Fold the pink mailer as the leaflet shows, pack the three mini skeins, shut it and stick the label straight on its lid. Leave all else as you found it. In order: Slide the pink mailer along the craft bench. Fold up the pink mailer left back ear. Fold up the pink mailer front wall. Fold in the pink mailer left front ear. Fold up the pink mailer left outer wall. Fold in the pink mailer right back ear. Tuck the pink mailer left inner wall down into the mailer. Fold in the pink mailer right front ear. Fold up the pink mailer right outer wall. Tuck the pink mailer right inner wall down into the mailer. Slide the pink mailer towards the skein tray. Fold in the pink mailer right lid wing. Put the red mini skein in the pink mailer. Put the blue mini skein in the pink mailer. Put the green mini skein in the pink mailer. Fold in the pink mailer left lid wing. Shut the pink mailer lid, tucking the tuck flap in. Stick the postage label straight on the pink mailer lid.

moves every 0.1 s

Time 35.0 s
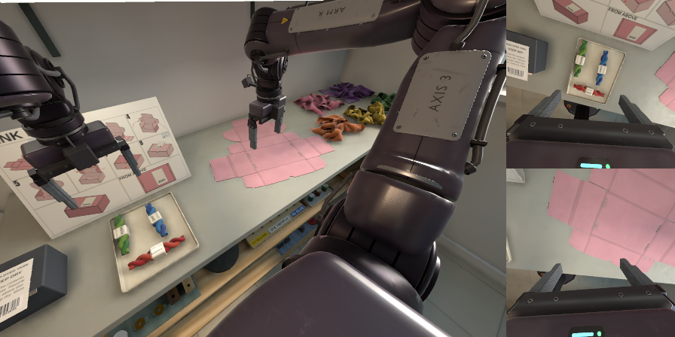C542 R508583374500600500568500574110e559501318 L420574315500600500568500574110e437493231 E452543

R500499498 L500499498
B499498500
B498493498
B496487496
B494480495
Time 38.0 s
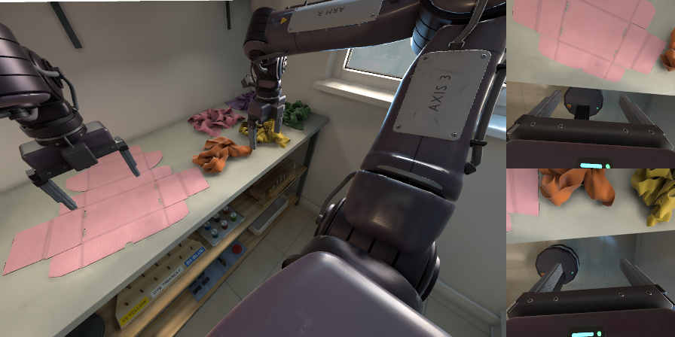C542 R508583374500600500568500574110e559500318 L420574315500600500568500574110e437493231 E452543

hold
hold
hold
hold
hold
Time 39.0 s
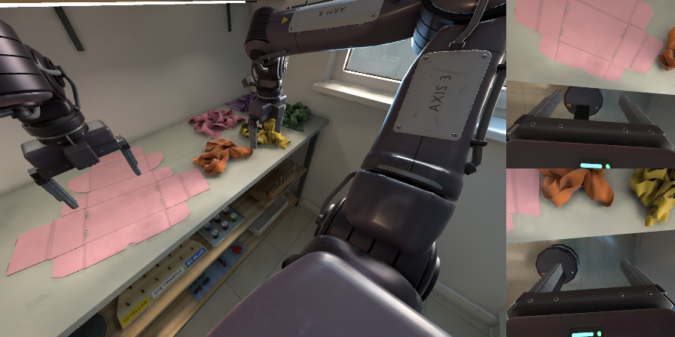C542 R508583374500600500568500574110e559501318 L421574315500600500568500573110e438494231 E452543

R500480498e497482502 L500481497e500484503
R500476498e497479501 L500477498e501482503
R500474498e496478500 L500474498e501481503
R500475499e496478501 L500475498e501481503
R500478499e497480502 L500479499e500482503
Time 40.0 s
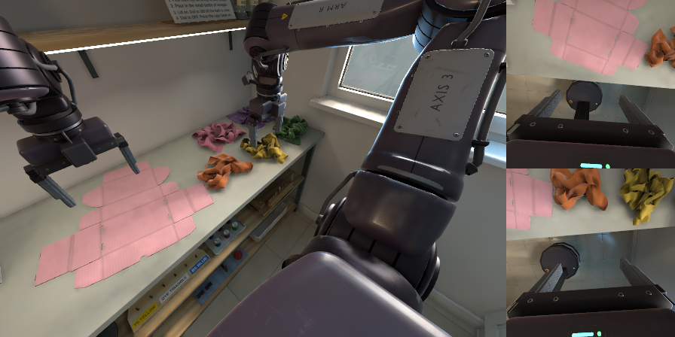C542 R508581374500600500568500574110e559501317 L420572315500600500568500574110e438494231 E452543

R500479498e497481502 L500480498e500483504
R500480499e497481502 L500480498e500483504
R500480499e497481502 L500479498e500483503
R500481498e497481502 L500481498e500483504
R500480498e497481502 L501481498e500483504
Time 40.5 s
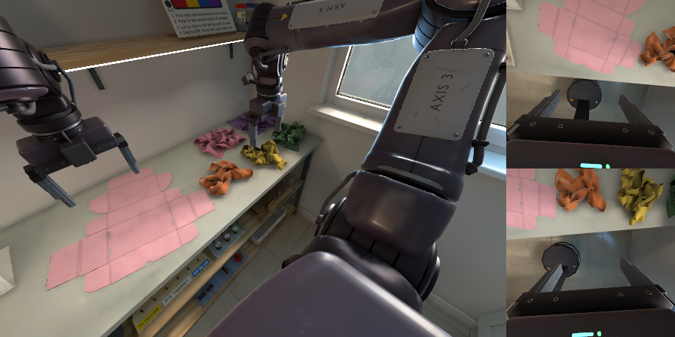C542 R508581374500600500568500574110e559501317 L420572315500600500568500574110e438494231 E452543

R500480498e498481502 L500481498e500483504
R500480498e498481503 L500481498e500483504
R500479498e497480502 L500479498e500482504
R501479498e497480502 L501479498e500482504
R501479498e497480502 L500479498e500482504
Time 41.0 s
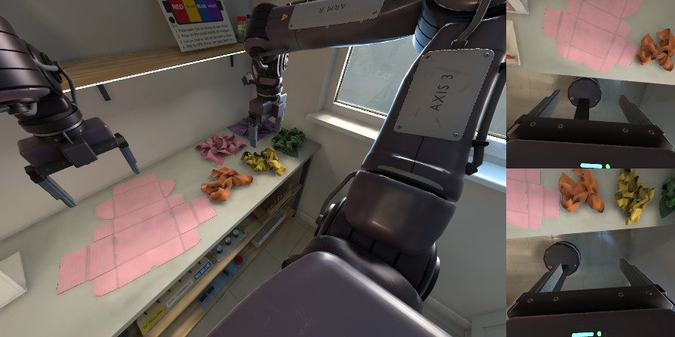C542 R508582374500600500568500574110e559501317 L421572315500600500568500574110e438494231 E452543

R500480498e497481503 L500481498e500482504
R500484498e498482504 L500484498e499483504
R500489498e498486504 L500489498e498488505
R500494498 L500494498e499495504
hold
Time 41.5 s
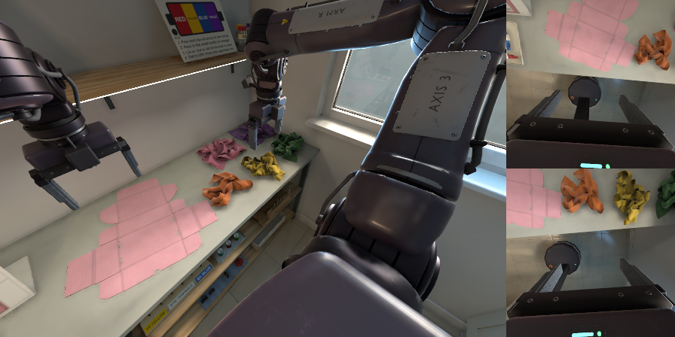C542 R508584374500600500568500574110e559501318 L420574315500600500568500574110e437493231 E452543

hold
hold
hold
E510502
E534508
E566516
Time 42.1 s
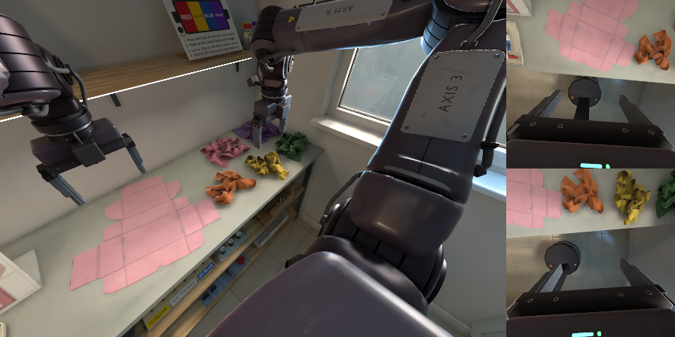C542 R511583374500600500569500572110e561500317 L422574317500600500569500572110e438493233 E453543

E598524
E619529
E625531
E615528
E590522
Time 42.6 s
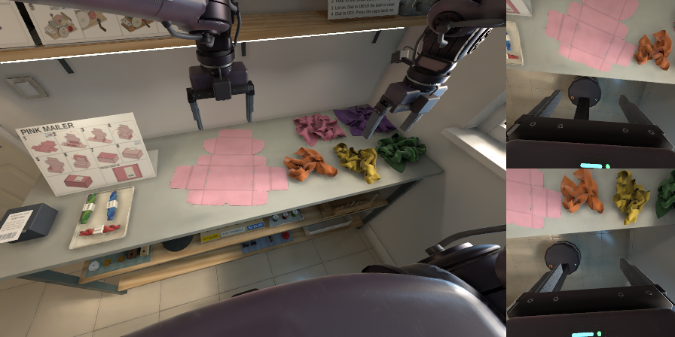C551 R592580340500600500598500518110e600498264 L487571346500600500598500518110e450490268 E489552

E555514
hold
hold
hold
hold
hold
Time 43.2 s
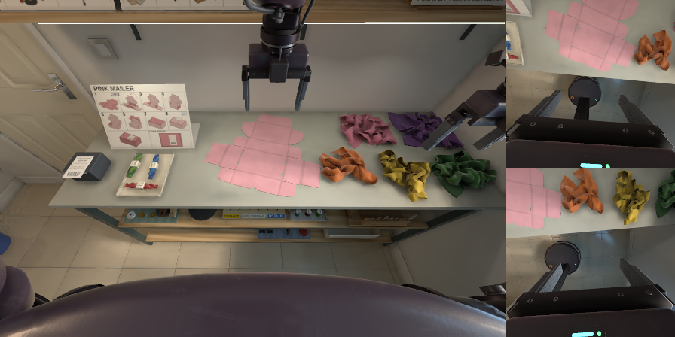C554 R611579321500600500600500499110e604497245 L509570346500600500600500499110e458489277 E500554

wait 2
L499500498
L500501499500498499500
L501501500500496499500
L502502500501495498500
L503504501501493498500
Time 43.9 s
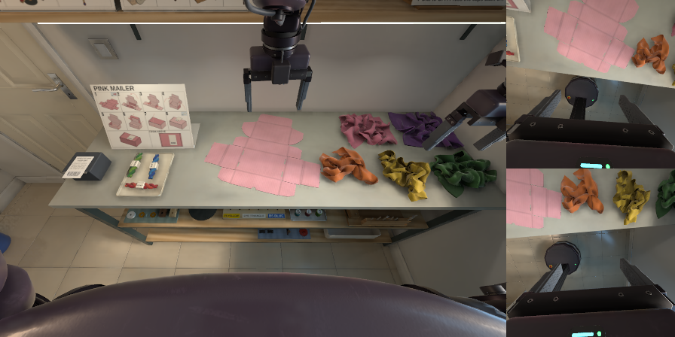C554 R611579321500600500600500499110e604497245 L510571346501600500600499504110e457490278 E500554

L504505501500491497500
L506505501500489496500
L506506503500487496500
L507507503500486495500e499507509
L509508504500484494500e498507509
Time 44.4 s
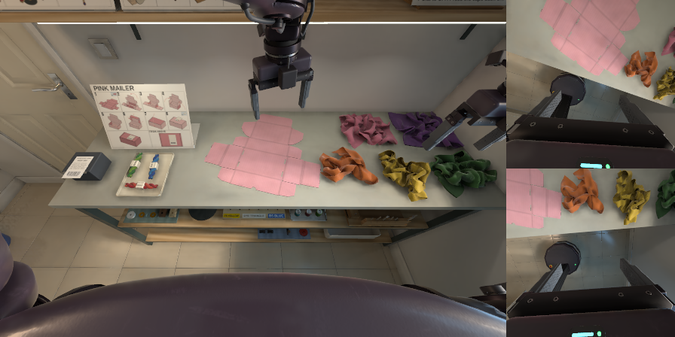C554 R611579321500600500600500499110e604497245 L514575349509600501595491529110e455492282 E500554

L509508504499482494500e497508512
L510509504498480493500e496510514
L511509505498478492500e495511514
L512509505497476492500e495512514
L512509506496475491500e494513515
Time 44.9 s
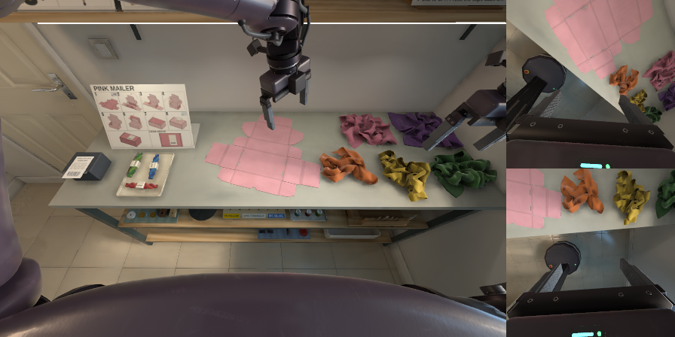C554 R611579321500600500600500499110e604497245 L521581352522598503573482566110e452497288 E500554

L512509507495473491500e493515515
L512509508494471490500e493516515
L512509508493470489500e492516515
L511509509492469489500e492517515
L510509510490467489500e492518515
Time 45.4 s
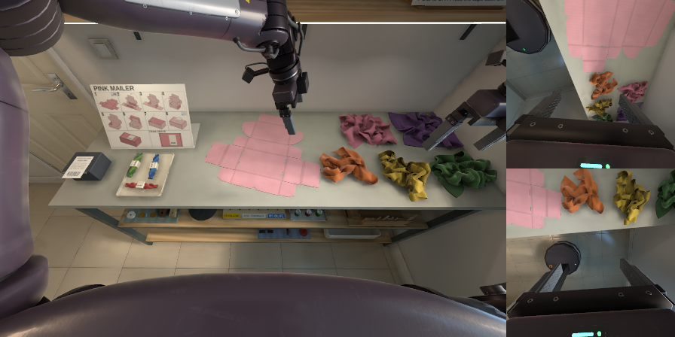C554 R611579320500600500600500499110e604497245 L529586357538592507521484597110e446504296 E500554

L510508510489466488500e491520515
L509508512488465487500e491521514
L507508513486464487500e491521513
L505508514485463486500e491522513
L504509515484462485500e490523512
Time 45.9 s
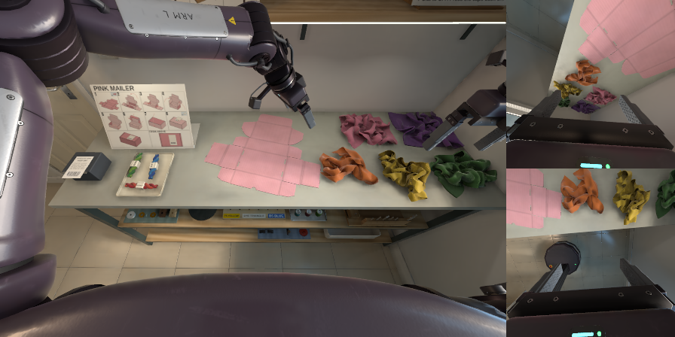C554 R611579320500600500600500499110e604497245 L533591365552584515453514587110e440514303 E500554

L501509516483462485500e490523511
L499509517481462485500e490524510
L496509518480462484500e489525509
L494510518480462483500e491526509
L491511519480462483500e490525507
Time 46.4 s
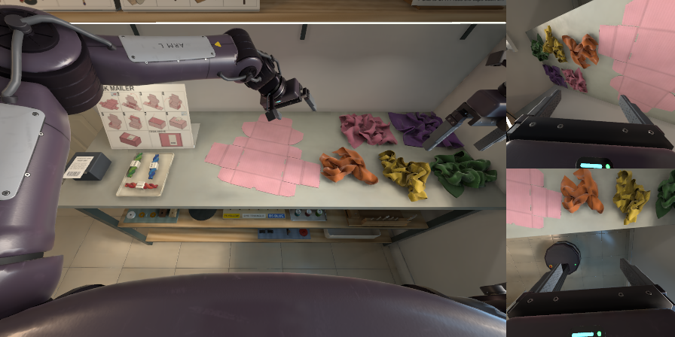C554 R611579320500600500600500499110e604497244 L533596375560575526421553531110e433527308 E500554

L489513519479462483500e491526506
L486513519479463483500e492525505
L483514519479463482500e491526504
L481515519480463482500e492525503
L479517518480464482500e491524501
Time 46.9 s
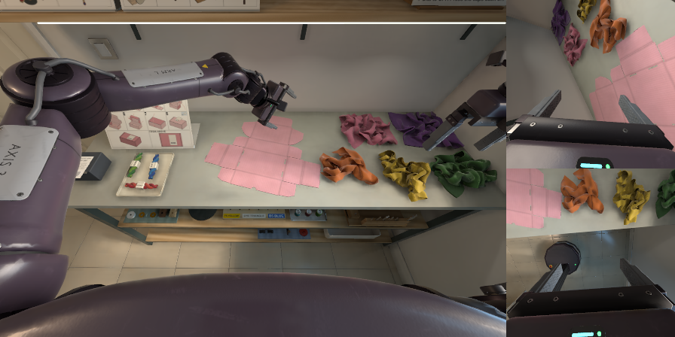C554 R611579320500600500600500499110e604497244 L524606387560568542455572447110e426540310 E500554

L477517517481465481500e490524500
L475518515481465482500e491522499
L473518514482466482500e494521500
L473519513483467482500e493521498
L472520512485468483500e493520497
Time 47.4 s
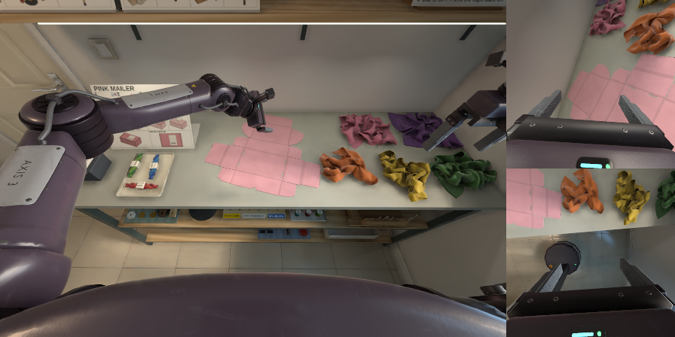C554 R611579320500600500600500499110e604497244 L511617396550566555525550417110e420552309 E500554

L471520510486470484500e494519497
L471519508487471484500e493517496
L471519506488472484500e494517496
L472519505489473485500e494516495
L472518504490475487500e496514496
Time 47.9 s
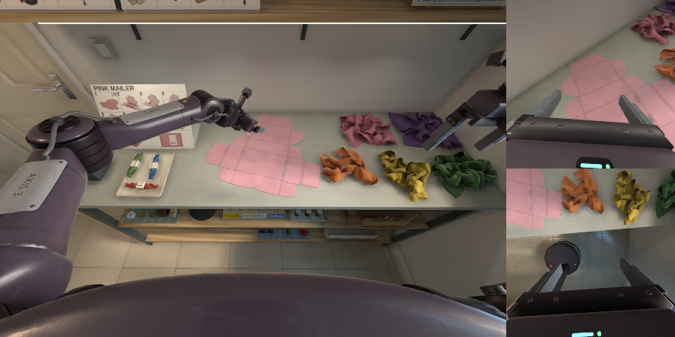C554 R611579320500600500600500499110e605497244 L495628401537568564576516438110e415561306 E500554

L473517502492477488500e496514496
L475515501493479488500e496512496
L477514501494480489500e498510497
L478514500495482491500e499511497
L481512499495485492500e499509497
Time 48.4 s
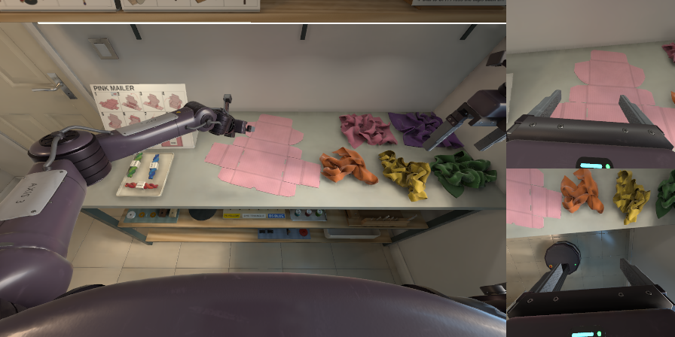C554 R611579320500600500600500499110e604497244 L483637402526569567595493471110e412568304 E500554

L482510499496486493500e500508498
L484508499497488494500e499505498
L488507498498491495500
L491504498499493497500
L493503498499495498500
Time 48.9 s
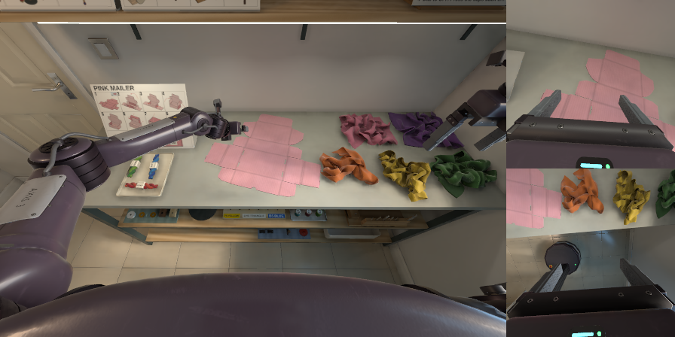C554 R612579320500600500600500499110e605497244 L476641402520571568598483490110e410571302 E500554

hold
L498500499500499499500
hold
L499499498500500500500
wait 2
R500499498
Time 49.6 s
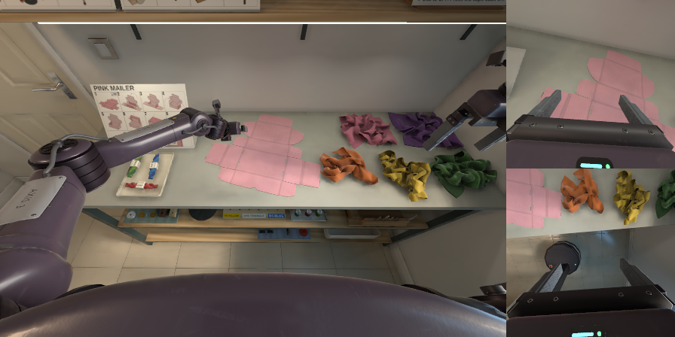C554 R612579320500600500600500499110e604497244 L476641402519571568598482491110e410571302 E500554

R503501498501500500500
R506503498502501501500
R509505497503501501500 L499499499
R512507497504500501500e512512495
R514510496504500501500e515516494
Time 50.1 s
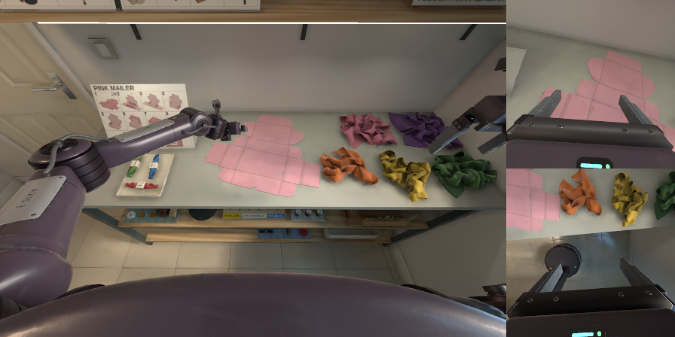C554 R616582320498600504600502499110e608500241 L476641402519571568598482491110e410571302 E500554

R516514496505501502500e515518493
R516518497505501502500e516521492
R515522497505500502500e518526493
R513527498506500502500e519530493
R510531500506499502500e518534494
